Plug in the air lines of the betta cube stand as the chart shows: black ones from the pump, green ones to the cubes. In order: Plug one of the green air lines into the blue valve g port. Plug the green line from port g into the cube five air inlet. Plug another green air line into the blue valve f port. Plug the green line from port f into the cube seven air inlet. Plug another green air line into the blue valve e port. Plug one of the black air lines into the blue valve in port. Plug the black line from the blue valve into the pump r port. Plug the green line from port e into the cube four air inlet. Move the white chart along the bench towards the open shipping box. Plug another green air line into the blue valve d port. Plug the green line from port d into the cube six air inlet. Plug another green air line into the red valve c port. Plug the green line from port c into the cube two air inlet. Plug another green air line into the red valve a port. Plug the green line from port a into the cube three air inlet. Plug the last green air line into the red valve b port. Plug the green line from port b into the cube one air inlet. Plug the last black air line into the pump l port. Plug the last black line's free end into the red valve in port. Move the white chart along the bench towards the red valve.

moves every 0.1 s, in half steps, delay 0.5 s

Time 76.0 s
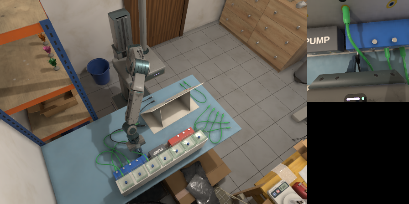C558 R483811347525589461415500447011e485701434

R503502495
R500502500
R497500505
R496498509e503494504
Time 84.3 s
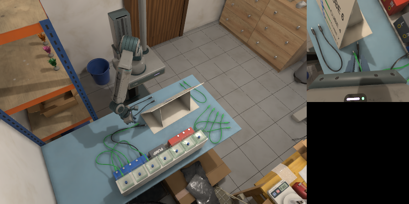C558 R475794401541591508520500402017e471676452

R504522502
hold
hold
R500500500
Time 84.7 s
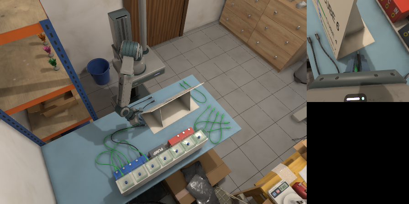C558 R486804403550586510520500402017e471682446

R498502499
R488506497500502500500
R478512496500504500500
R473522496499506502500
R479530497499506502500
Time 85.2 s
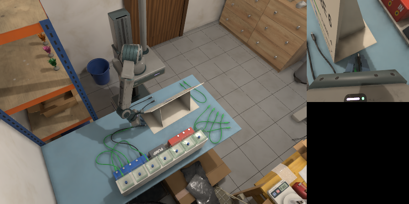C558 R487807403550586510520500402017e471684445

R498534499
R516532503500502500500
R521524503
R516516503
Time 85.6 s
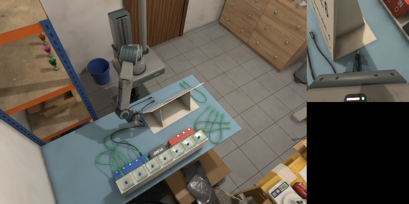C558 R483809402550586509517500401017e469686443

hold
hold
R504500500
hold
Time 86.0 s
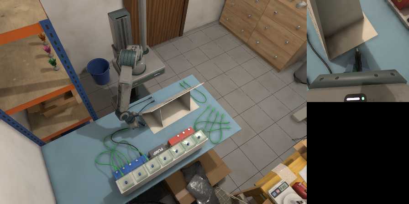C558 R485816403550586508515500401017e469689440

hold
R502502501
hold
R502502501500500500483
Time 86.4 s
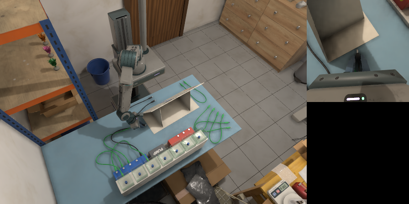C558 R485816402550586508515500401017e469690440

hold
hold
hold
hold
hold
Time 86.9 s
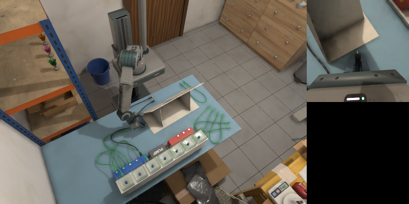C558 R486816403550586508515500401012e469690440

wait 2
R501490498
R500476496500504500500
R495462482500514500500
R489456463500528500500
R488460438500548500500e506482516
R490470424500562500500e511488510
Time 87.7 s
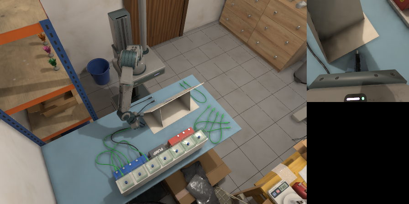C558 R486816403550586508515500401011e469689440

R502476419503570499500e517494506
R513480418506572496500e525498503
R528482418512570493500
R539486419514568489500
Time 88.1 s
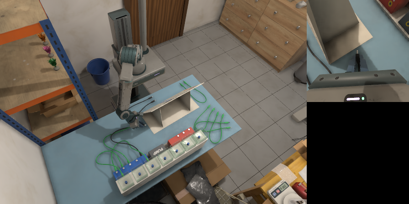C558 R484808397550586500500500400011e470685444

R544490423516564485500
R542498431511558486500
R532516447508542488500
R524532465503526493500
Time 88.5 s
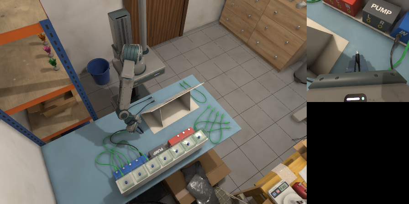C558 R485804380546586479452504413011e475685444

R513534482502512496500
R506526492
R501514498
R500506500
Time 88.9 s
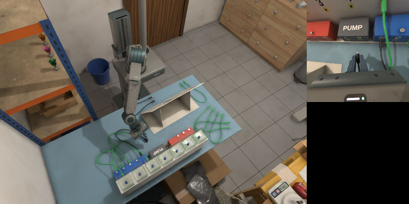C558 R494803364543585468420518442011e482689441

hold
hold
hold
hold
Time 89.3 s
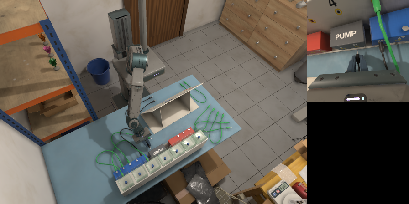C558 R497809361542584466416521449011e482694438

hold
R504500495
R509500491
R511500487
R509500486
R510500485
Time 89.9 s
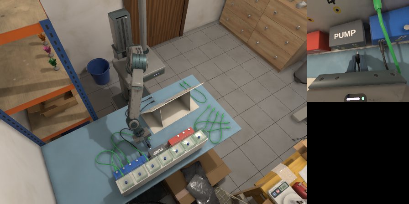C558 R497809361542584466417521449011e482694438

R510500485
R508500488
R507500490
hold
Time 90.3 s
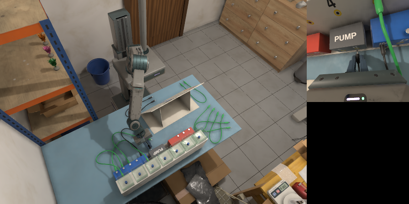C558 R498809358542584466417521449011e483695437

hold
hold
hold
hold
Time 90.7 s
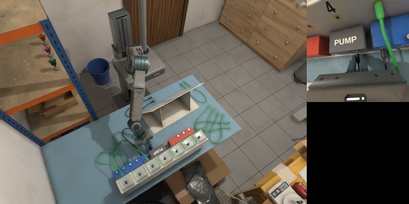C558 R499809356542584466417521449011e484697437

R507500490
R509500486
R512500484
R512500484
R509500486
R505500494
R502500496
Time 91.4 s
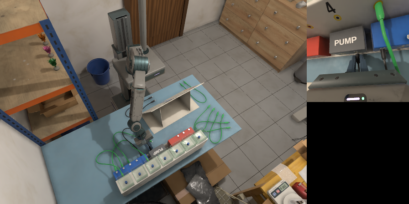C558 R500809356542584466417521449011e485697436

R499500502
hold
R499500502
hold
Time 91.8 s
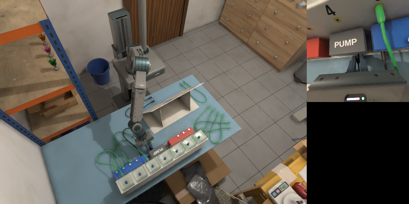C558 R500809355542585467416521449011e485697436

hold
hold
R499500502500500500510
R497500501500500500509
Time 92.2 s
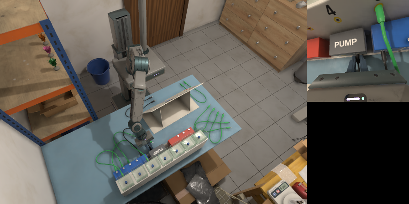C558 R500809355542584466416521449011e484697436

hold
hold
R502500501
hold
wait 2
